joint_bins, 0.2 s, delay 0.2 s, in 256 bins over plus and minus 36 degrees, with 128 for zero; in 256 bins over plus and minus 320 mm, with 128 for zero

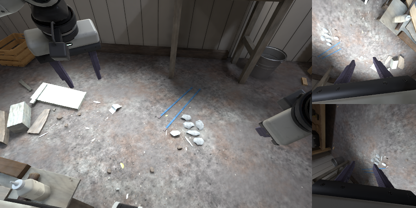R joints 99 55 -92 141 66 -103 51, 411 -256 722, 49 -28 -83, -39 78 -49, 70. L joints 98 55 -80 116 83 -106 97, 455 284 759, 24 20 -95, -63 78 0, 70. Torso joints 82. Base. Head 10 49. Camera 147 13 1047, 64 11 -76, 17 -99 0

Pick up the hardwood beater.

128 128 128 128 128 128 128 140 128 128 128 128 128 128 128 139 128 144 128 128 128 128
